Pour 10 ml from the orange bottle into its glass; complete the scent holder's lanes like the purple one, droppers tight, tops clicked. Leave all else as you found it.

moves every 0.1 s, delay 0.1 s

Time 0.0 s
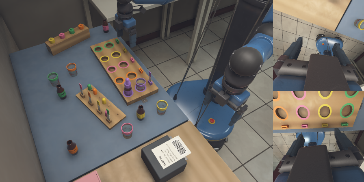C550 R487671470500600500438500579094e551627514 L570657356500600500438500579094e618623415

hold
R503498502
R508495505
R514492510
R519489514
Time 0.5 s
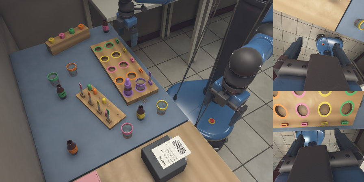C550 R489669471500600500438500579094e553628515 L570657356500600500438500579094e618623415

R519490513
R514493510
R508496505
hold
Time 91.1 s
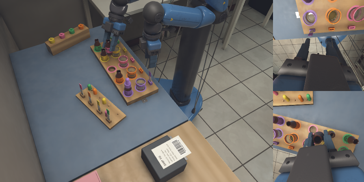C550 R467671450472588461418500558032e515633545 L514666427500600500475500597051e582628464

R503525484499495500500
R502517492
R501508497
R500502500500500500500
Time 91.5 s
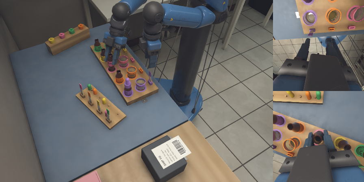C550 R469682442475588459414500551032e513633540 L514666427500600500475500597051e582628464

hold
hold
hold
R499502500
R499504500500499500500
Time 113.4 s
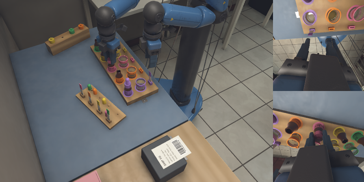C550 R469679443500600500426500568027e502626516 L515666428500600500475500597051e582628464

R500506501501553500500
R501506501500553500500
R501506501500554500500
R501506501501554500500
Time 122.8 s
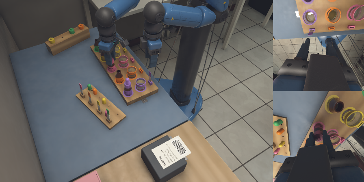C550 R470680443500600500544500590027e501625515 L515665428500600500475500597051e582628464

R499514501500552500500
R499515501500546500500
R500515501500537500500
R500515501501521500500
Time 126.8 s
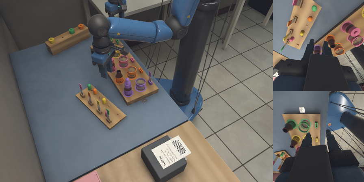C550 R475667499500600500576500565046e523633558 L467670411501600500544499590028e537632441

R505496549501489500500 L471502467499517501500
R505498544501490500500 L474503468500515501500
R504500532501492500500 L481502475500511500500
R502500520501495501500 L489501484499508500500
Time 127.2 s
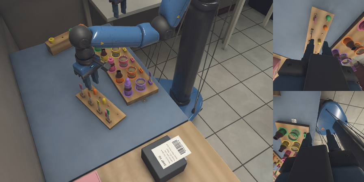C550 R477666520501600499563500577046e539630566 L454671397500600500566499576028e523627433

R500500510 L495500492
hold
hold
hold
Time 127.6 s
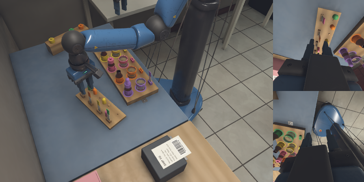C550 R478666526500600500560500580046e543628566 L451671393500600500571500571028e520625430

L500508501
L500516501
L501520500
L500521500
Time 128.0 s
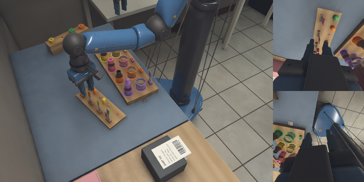C550 R478666526500600500560500580046e543628566 L451675393500600500571500571028e520625431

L500518500
L500512500500500501500
L500506500
hold
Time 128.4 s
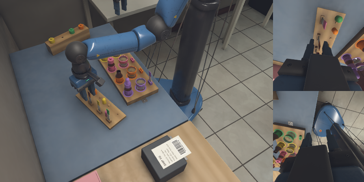C550 R478666526500600500560500580046e543628566 L451682393500600500571500571028e521625431

hold
L500499500500500500472
hold
hold
hold
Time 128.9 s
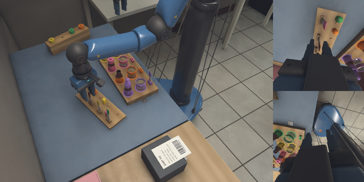C550 R478666526500600500560500580046e543628566 L451683393500600500571500571020e521625431

hold
hold
hold
hold
L500494500
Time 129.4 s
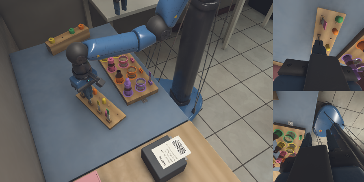C550 R478666526500600500560500580046e543628566 L451683393500600500571500571001e521625431

L500487500
L501480501
L503476503
L509478508500502500500
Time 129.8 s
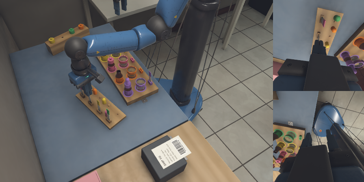C550 R478666526500600500560500580046e543628566 L451676393500600500571501571001e521625431

L516483513500503501500
L524486520499503504500
L530486526497504506500
L534485529496505508500
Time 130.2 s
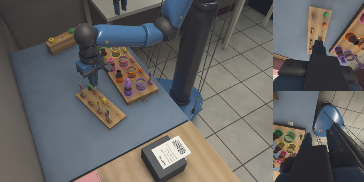C550 R478666526500600500560500580046e543628566 L459668400495600498574505568001e528629435

L536484531496506509500
L538484533497506506500
L538485532498505503500
L539490532500505498500
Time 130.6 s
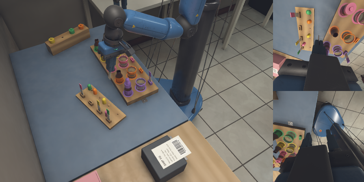C550 R478666526500600500560500580046e543628566 L475661414484599493578517561001e549633447

L539497532502505494500
L537506531503505492500
L536513529503505491500
L533515527503505492500
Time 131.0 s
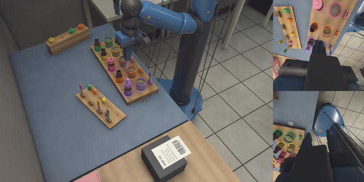C550 R478666526500600500560500580046e543628566 L491661428492600496583509555001e565633452

L530515524503504494500
L523517518502503496500
L515519512
L508517507501501499500
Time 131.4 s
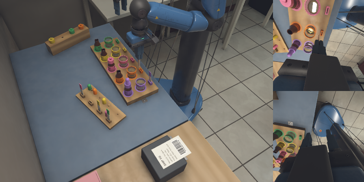C550 R478666526500600500560500580046e543628566 L503668437500600499587500550001e577631454

L504512504
L501506502
hold
hold
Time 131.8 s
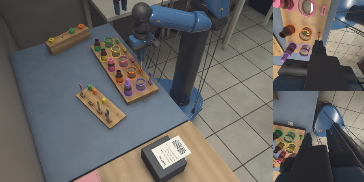C550 R478666526500600500560500580046e543628566 L505673439500600500587500550001e581629454

hold
L501501500
L501503500
L500504500
L500505500
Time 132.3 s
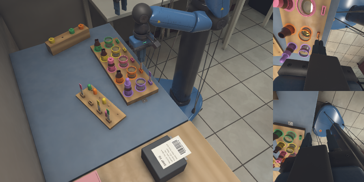C550 R478666526500600500560500580046e543628566 L505674439500600500587500550001e582629454

L500505500
L500504500
L500504500500500501500
L500505500
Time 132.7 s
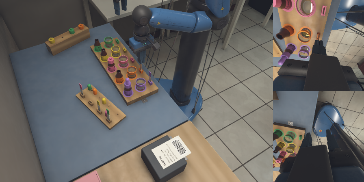C550 R478666526500600500560500580046e543628566 L505676439500600500587500550001e582629454

L500505500
L500505500
L500504500
L500504500
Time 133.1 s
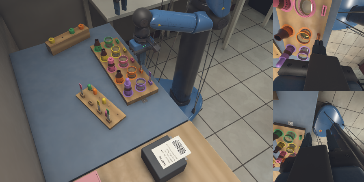C550 R478666526500600500560500580046e543628566 L505678439500600500587500550001e583629455

L500503500
hold
hold
L500500500500500500521
hold
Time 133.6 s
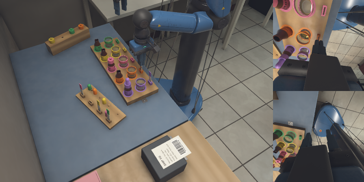C550 R478666526500600500560500580046e543628566 L505679439500600500587500550001e583629455

hold
hold
L500500500
hold
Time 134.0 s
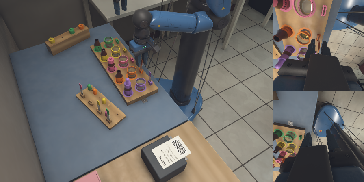C550 R478666526500600500560500580046e543628566 L505679439500600500587500550022e583629455

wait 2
L500492500
L500484500
L499475500
L497471499500500500506
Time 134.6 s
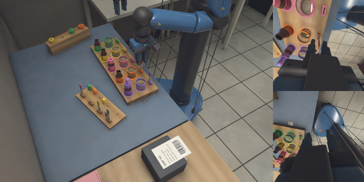C550 R478666526500600500560500580046e543628566 L505676439499600500587500550022e583629455

L491477495500499500500
L483488490500498499500
L472497485500497499500
L463504480500496500500
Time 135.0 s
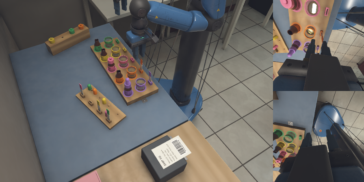C550 R478666526500600500560500580046e543628566 L501666437500600500586500551028e575631454

L457505477500495500500
L455503476500494500500
L454501476500494500500
L454500476499495500500
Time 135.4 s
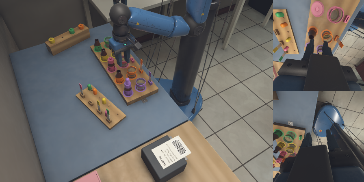C550 R478666526500600500560500580046e543628566 L483668427500600501582500557028e555634449

L454501475499495501500
L455503475500495501500
L455504476500494501500
L455504476499494500500
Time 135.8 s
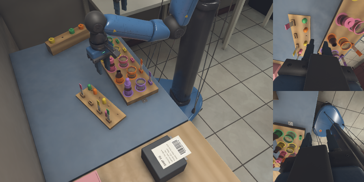C550 R478666526500600500560500580046e543628566 L462669416500600500577500563028e535631442

L459504478499495500500
L464503481500496501500
L474502486500497501500
L484501492
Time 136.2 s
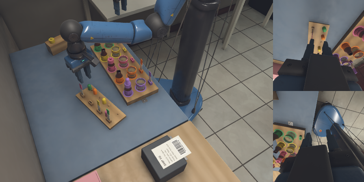C550 R478666526500600500560500580046e543628566 L444671406501600500572499569028e518625434

L494500497
L499500499
hold
hold
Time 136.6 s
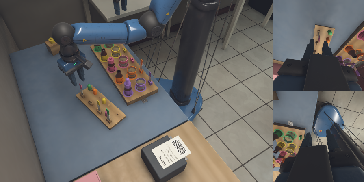C550 R478666526500600500560500580046e543628566 L440671403500600500571500570028e514622433

L500507500
L499514500
L500520500500499500500
L500521500
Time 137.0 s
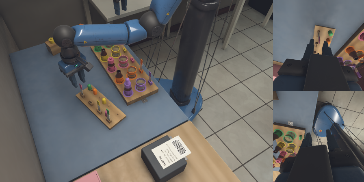C550 R478666526500600500560500580046e543628566 L440674403500600500571500570028e514623433

L501518500
L500512500
L500506500
hold
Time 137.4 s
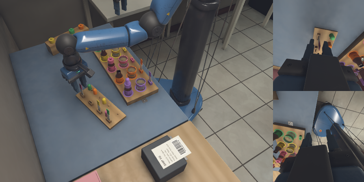C550 R478666526500600500560500580046e543628566 L440682403500600500570500571028e514623433

hold
L500499500500500500472
hold
hold
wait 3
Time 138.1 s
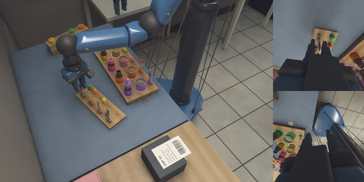C550 R478666526500600500560500580046e543628566 L440682403500600500570500571016e514623433

hold
hold
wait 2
L500494500
L501487501
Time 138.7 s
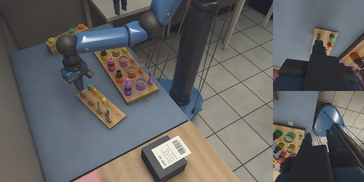C550 R478666526500600500560500580046e543628566 L440682403500600500570500571001e514623433

L501480501
L502476502500501500500
L507479507
L513484513500502501500
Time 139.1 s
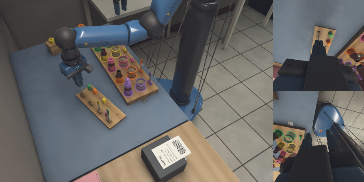C550 R478666526500600500560500580046e543628566 L440674404500600500571500571001e515623433

L521486521499503503500
L526486527499504505500
L530486531498504507500
L533485533498505509500
